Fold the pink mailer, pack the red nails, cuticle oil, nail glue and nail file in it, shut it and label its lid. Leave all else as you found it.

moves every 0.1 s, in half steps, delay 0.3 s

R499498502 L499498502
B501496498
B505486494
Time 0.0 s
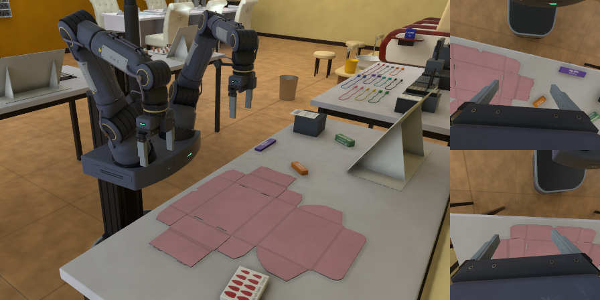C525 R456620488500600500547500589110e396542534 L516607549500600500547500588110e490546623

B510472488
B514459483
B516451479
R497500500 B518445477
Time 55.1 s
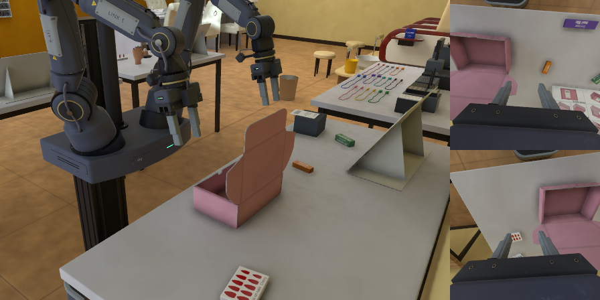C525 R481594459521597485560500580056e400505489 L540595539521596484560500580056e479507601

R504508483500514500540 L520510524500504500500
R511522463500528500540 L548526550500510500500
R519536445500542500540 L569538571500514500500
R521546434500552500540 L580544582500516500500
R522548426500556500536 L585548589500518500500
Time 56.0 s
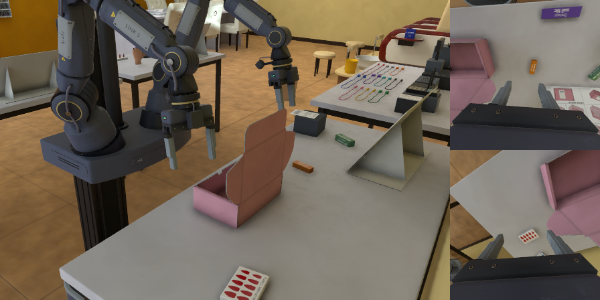C525 R486605444513597478586500551099e417509488 L559605557518597482570501572056e488510600

R519542434499544498500 L572540577500514500500
R518540437500542500500 L568538572501514497500
R516542438500542500500 L567536570501512497500
R517540439499538498500 L565536567499512498500
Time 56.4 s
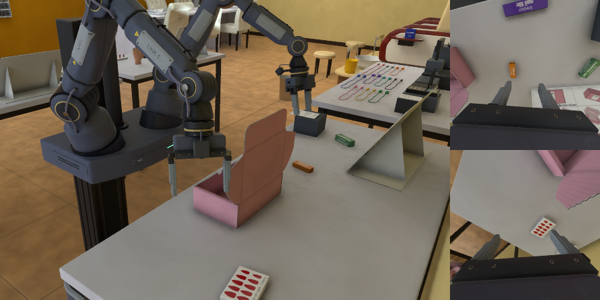C525 R490615429504597475599500515106e435518485 L577615575515597480578501563056e501518600

R516538442499536498500 L565536567500512500500
R516536442500534500500 L563536567500510500500
R515536445500534500500 L563534565499510498500
R513532452497530499500 L556530559501510497500
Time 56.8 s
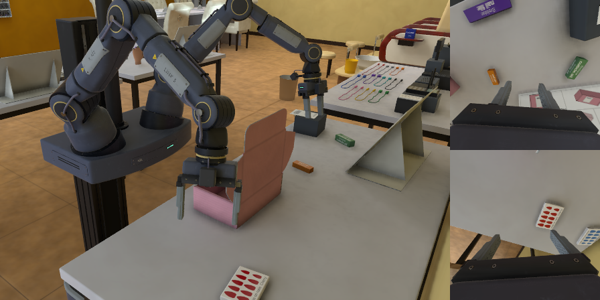C525 R495624416496597475599500485106e448530479 L592624590514597478584500555056e514529604

R509522464497522499500 L545524547501508497500
R503512480499512498500 L525514531
hold
R497498499
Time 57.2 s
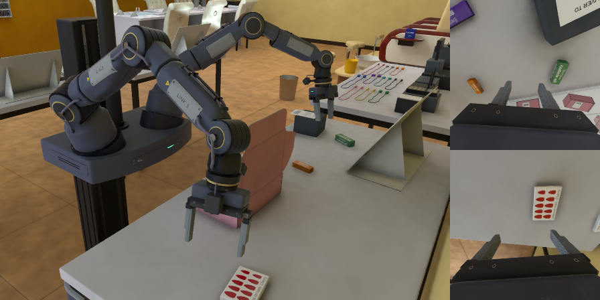C525 R498632404489597476592501461106e455544471 L605631604512597477588500548056e525545609

R497498499500500500500 L497496497500500500500
hold
hold
hold
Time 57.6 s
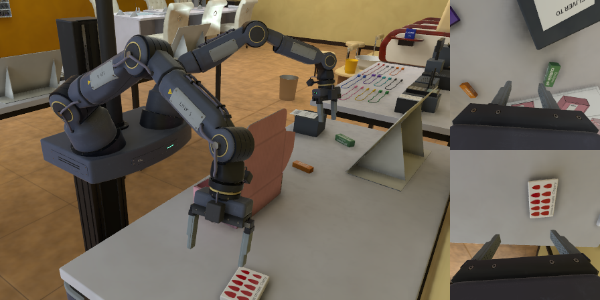C525 R499633402489597477590500456106e456547469 L609633608512597477588500547056e528551610

hold
L497496499
R495498498 L497494499
hold
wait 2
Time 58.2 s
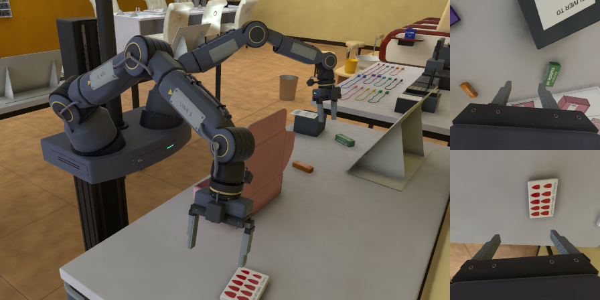C525 R499633402488597477590500456106e457547469 L609634607512597477589500547056e528551610

B501501500
B504509500
B511522501
B517534502
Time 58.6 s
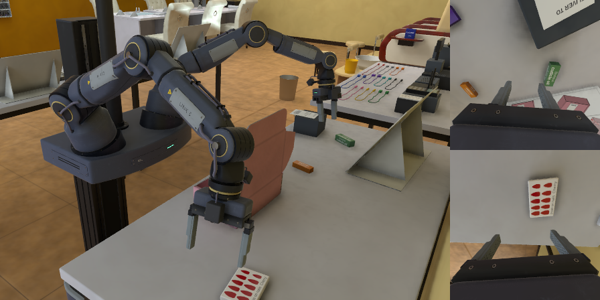C525 R499633401489597477590500456106e456547469 L609633607512597477589500547056e528551610

B520539503
B518537502
B512525501
hold
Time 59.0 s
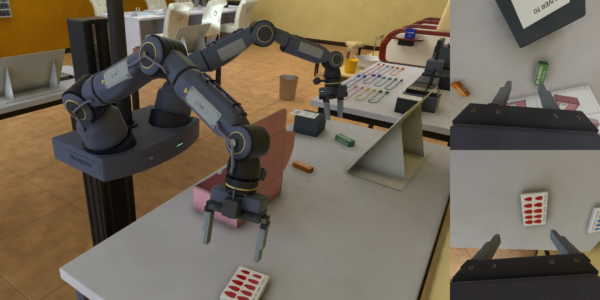C525 R510633407489597477590500456106e465548473 L619633613512597477588500547056e536551615

hold
hold
hold
hold
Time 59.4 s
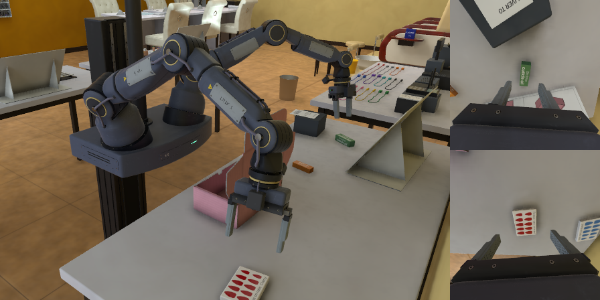C525 R519633412489597477590500457106e476547480 L627633619512597477588500547056e546550621

hold
hold
hold
hold
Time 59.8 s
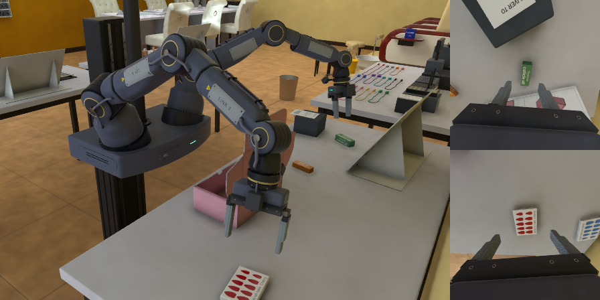C525 R519633412489597477590500457106e476547479 L627633619512597477588500547056e546551621

R495522491 L505522490
R491546482 L513550478500502500500
R487566477 L516568470
R486572475 L517570472500502500500
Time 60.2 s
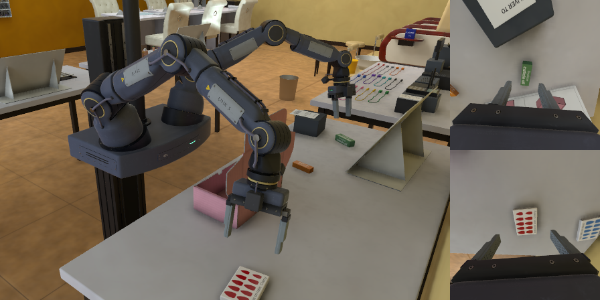C525 R518633412489597477590500456106e476547479 L627633618512597477588500547056e546551621

R488568479 L512564480
R491562482 L505556490
R495550491 L499544498
R495538498 L496536501
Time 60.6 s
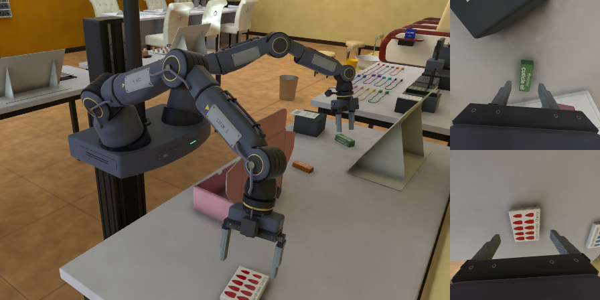C525 R516648407488597477590500456106e477555475 L631648613511597477589501546056e551561618

R498520501 L496522501
R497506499
L497498499
R496500501500500500463 L497498499499500498468
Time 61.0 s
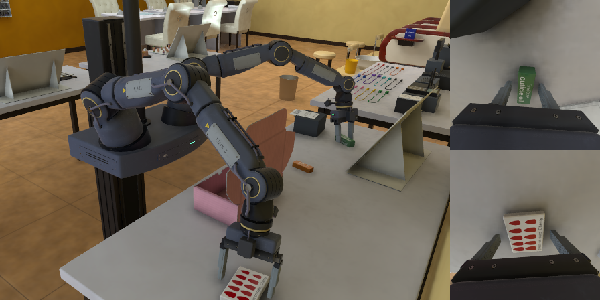C525 R516658405489597477590500457106e478563472 L631658612511597477589501546056e553569618

hold
hold
hold
hold
hold
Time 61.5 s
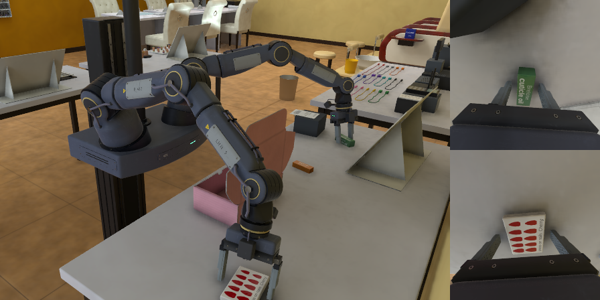C525 R516658405489597477590500456106e478563472 L631658612512596477589500546056e553569618

hold
hold
hold
hold
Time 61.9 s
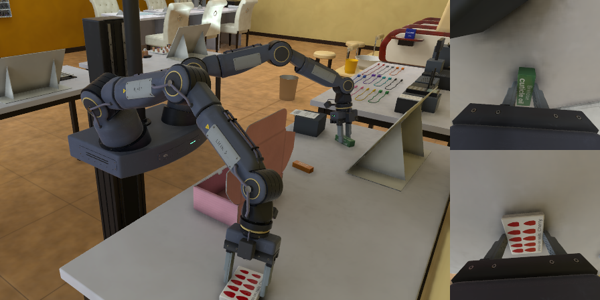C525 R516658405489597477590500456074e478563472 L631658612512596477589500546029e553569618

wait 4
R498462501 L496460500
R498424501500494500500 L491424493
R496388501499474498500 L472402472502496499500
R486384508500452500500 L447408446501494502500
R463402527500438500500 L427414428500492500500
R438438550500434500500 L417432421500490500500
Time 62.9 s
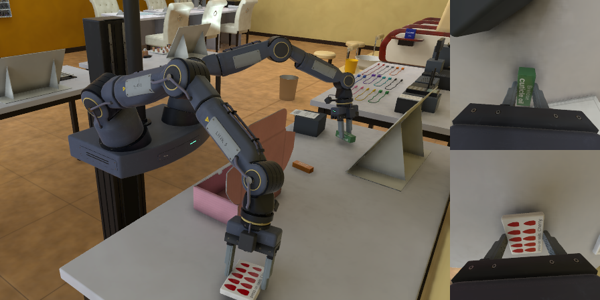C525 R516653405489597477590500457074e477558473 L631653612512596477589500546029e551563618

R426468563500438500500 L409452415501490502500
R421484567501444502500 L404470413501490502500
R421494567501448502500 L400484410500490500500
R421494567503450501500 L399494411500490500500
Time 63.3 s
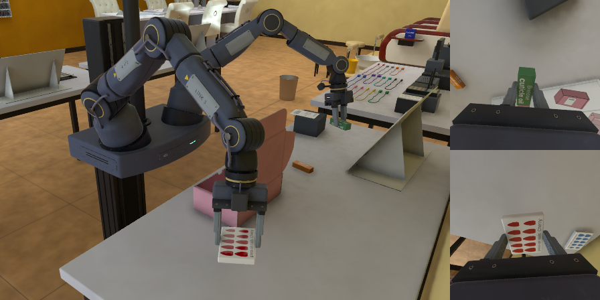C525 R509631411500596474600499499074e464534478 L617634598514596478586499551029e540539613

R421496567503452501500 L399498413501492502500
R421496567501452502500 L401498412499492503500e455462457
R420496570500452500500 L398498409500490500500
R424496564500454500500 L401498412500490500500
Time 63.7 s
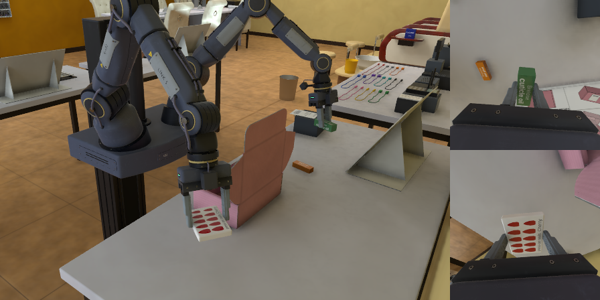C525 R492628425510596476592500538074e445519481 L596630579516597479582499558029e528524607

R431496559501458502500 L400498410500490500500
R442496550501464502500 L402498407498490501500
R468496528502480499500 L407498405500490500500
R487498511 L408500401501490502500
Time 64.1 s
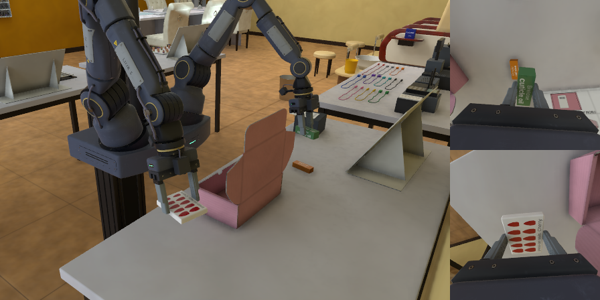C525 R476628440518596480573500568074e426512484 L575630560517597480577499563029e518516597

R498500501 L414500400501492502500
L412498397498490501500
L412498397498490501500
L412498397500490500500
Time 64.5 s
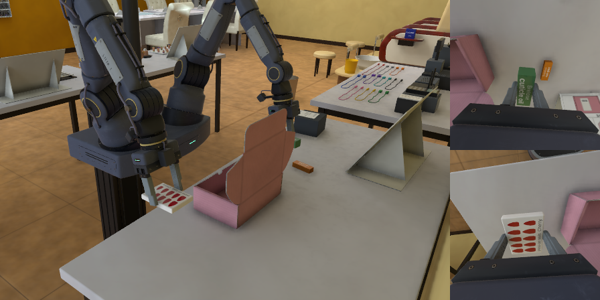C525 R468627446521596484561500580074e417510486 L555630539518597482572500569029e507513584

L416498400500490500500
L416500402498492501500
L419502407498494501500e428526438
L420504411498494501500e429530440
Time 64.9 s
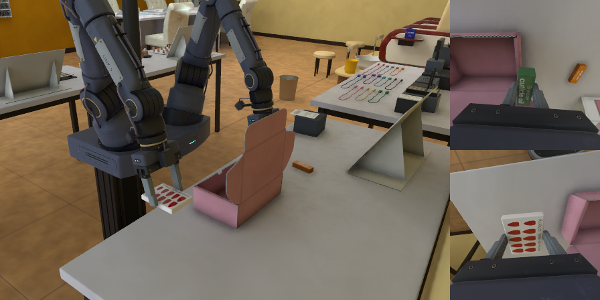C525 R468627446521597485561500579074e417510486 L539630520519597483568500574029e493513567

L421506413500494500500e437532447
L427510423
L435510433498498501500
L451506451
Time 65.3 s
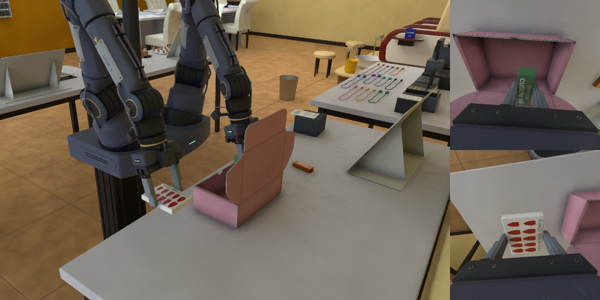C525 R468627446521597485561499579074e417510486 L519630496520597484563500578029e478519553

L470504473
L490500491
hold
hold
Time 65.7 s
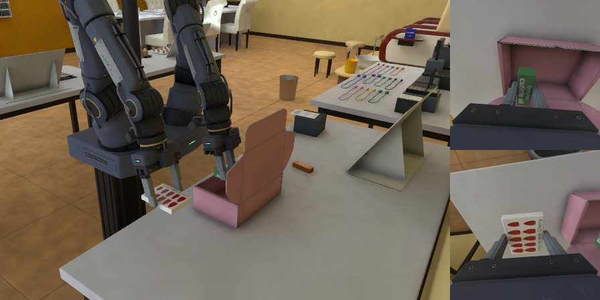C525 R468628446521597485561499579074e417510486 L505632482520597485561500579029e468525546

hold
hold
L500500504
R501498504 L503500507499500498500
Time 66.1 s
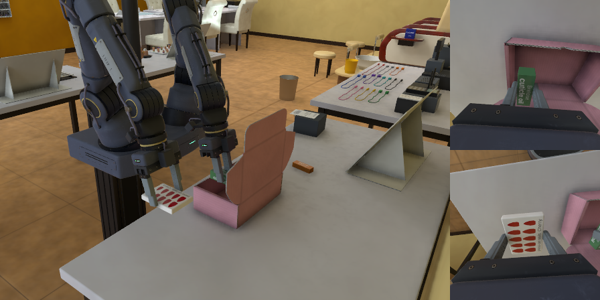C525 R468628446521597485561499579074e417510486 L504633480520597484561501579029e468526545

hold
R500498504
hold
hold
L499532503
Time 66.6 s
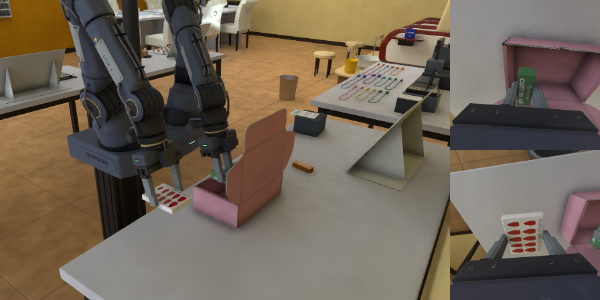C525 R469628446521597485561499579074e417510486 L505633481521597484561500579029e468525545

L499568503
R501498502 L501592502
L501592502500500500500
L499578503
L499548503500500500513
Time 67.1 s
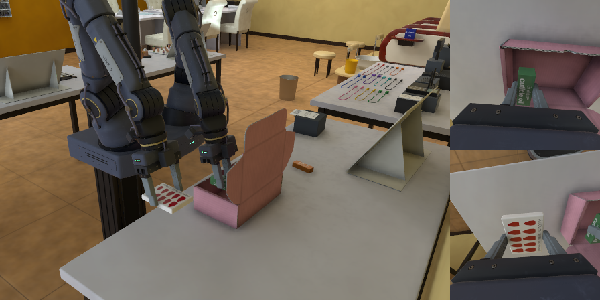C525 R469628446521597485561499579074e417510486 L504640481521597484561500579029e468529541

L499522503
L499506503
hold
hold
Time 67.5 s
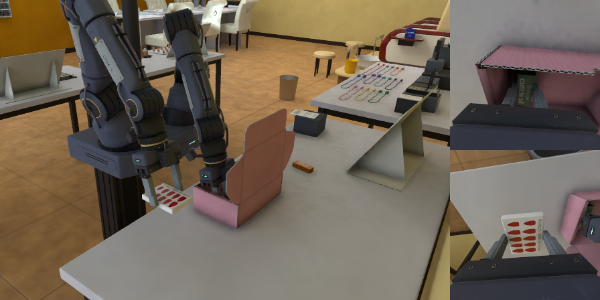C525 R469627446521597485561499579074e417510486 L505657481521597485561499579029e469539533

hold
L501462502
L501422502
L500390504498498501500
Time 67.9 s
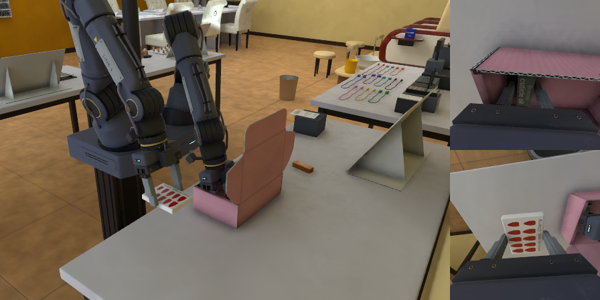C525 R469627446521597485561499579074e417510486 L504658481521597485561500579042e469539533

R502498506 L504384516500494500512
R514498518 L521416558501476504500
R528500534 L536462602503456507500
R546502553 L543496627502446510500
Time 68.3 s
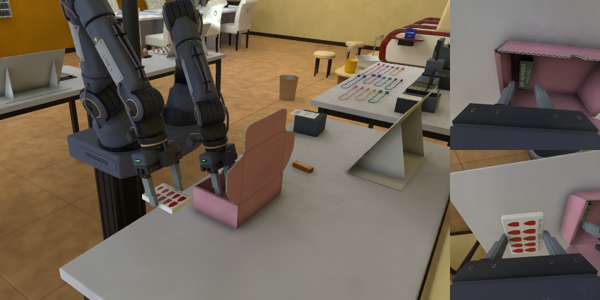C525 R469627446521597485561499579074e417510486 L505641481520597484560500580042e469531540

R556504566 L543506633502444510500
R561504573 L543510633503444507500
R563504574 L543510633504442509500
R564504571 L543510631502444510500
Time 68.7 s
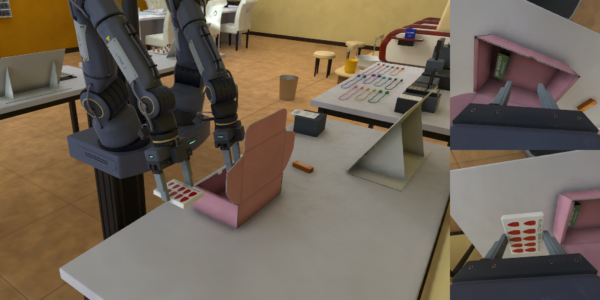C525 R476628454521597484561500579074e421510488 L512633502519598491533502595054e470520551

R563504568 L542510625501448508500e536484527
R561504568 L539510622500452506500
R556504566 L535508613500456506500
R555504564 L537508610500460506500
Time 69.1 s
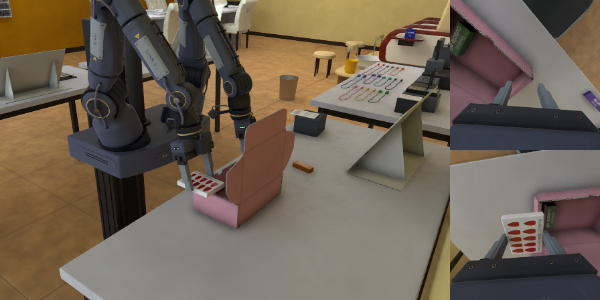C525 R490629469521597484561500579074e432509494 L522636530513599500491502600054e476515559

R552504561 L534506605498462505500
R550504556 L532506597498464505500
R548504556 L530506598498466505500
R550504556 L532508597497466503500
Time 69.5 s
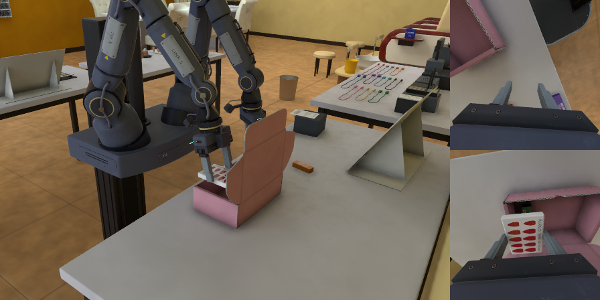C525 R502631483521597484561500579074e444510502 L530638554508600502461501592054e486512566

R550502556 L532508597497466503500
R547502555 L532506597500466504500
R544502553 L531506595500466504500
R539504545 L527506586497470503500
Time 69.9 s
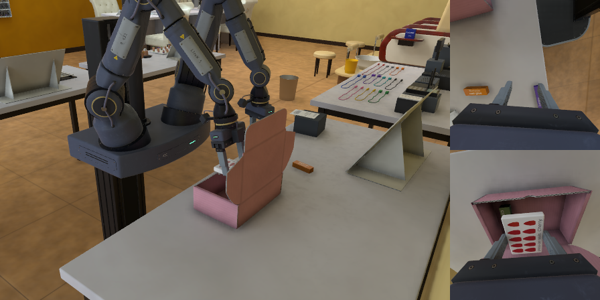C525 R513632494521597484561500579074e452513509 L537639574504600501438502579054e497511576

R531502535 L523504570497476503500
R514500518 L512500541501486502500
R502498506 L503498512
L497498499
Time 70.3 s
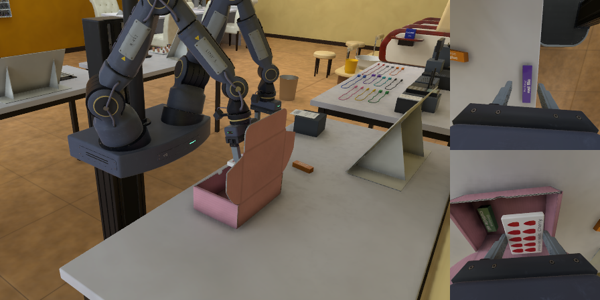C525 R523633505521597484561500579074e459516516 L544641594500600500422501562054e507512586

hold
hold
hold
R497498497 L497498497
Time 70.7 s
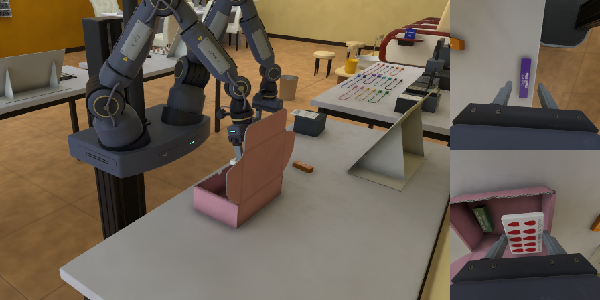C525 R524633506521597484561500579074e460517518 L545641597500600500419500559054e510513588

hold
L495500498
hold
L497498499
hold
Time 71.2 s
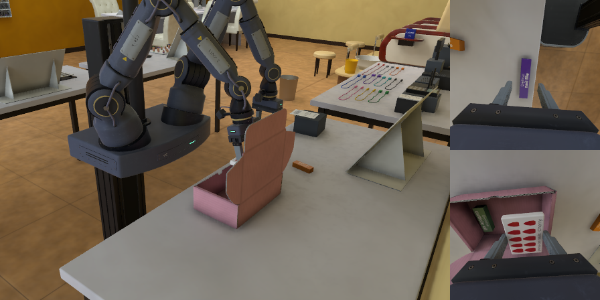C525 R524633506521597484561500579074e460517518 L545641596500600500419500559054e509513588

R497518499 L501510504
R497550497 L505532509
R497580497 L510552513500498500500
R497596499 L510562515
R496588500500500500500 L505558513
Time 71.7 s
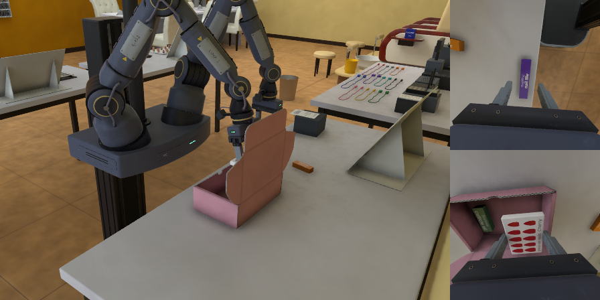C525 R524634506521597484561499579074e461517518 L545642596500600500419500559054e510513588

R496566500 L500548506
R496534500 L498530501
R496514500 L497512499
hold
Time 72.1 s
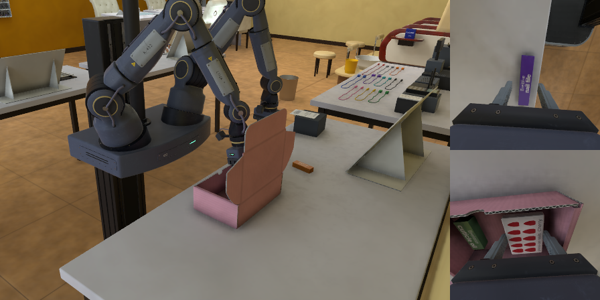C525 R524653506520597484561500579074e474528521 L547655599499600501419499558054e524522590

hold
R498500501500500500513 L497498499500500500468
hold
hold
